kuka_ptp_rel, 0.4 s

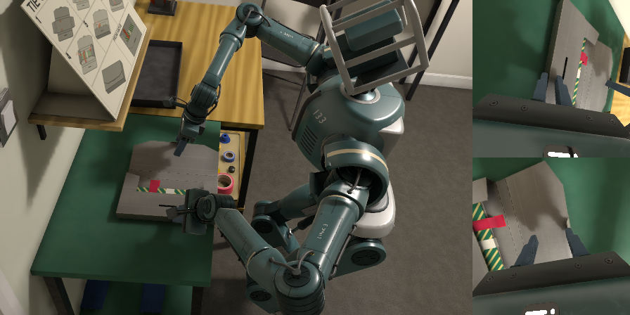R joints 106 21 -115 102 -98 62 78, 491 -45 49, 32 5 -95, 10 -99 -2, 55. L joints 98 72 -117 128 -124 38 84, 442 209 35, 53 -37 -76, 7 -88 48, 16. Torso joints 301. Base. Camera 311 910 989, 0 -71 -71, -99 -10 10

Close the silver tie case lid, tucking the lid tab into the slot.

R: PTP_REL {A1 5.38, A2 6.53, A3 -1.75, A4 9.22, A5 -4.62, A6 0.52, A7 3.31}
R: GRIP(82.5)
L: PTP_REL {A1 -0.07, A2 0.04, A3 -0.04, A4 -0.02, A5 -0.10, A6 -0.10, A7 0.01}
L: GRIP(15.3)
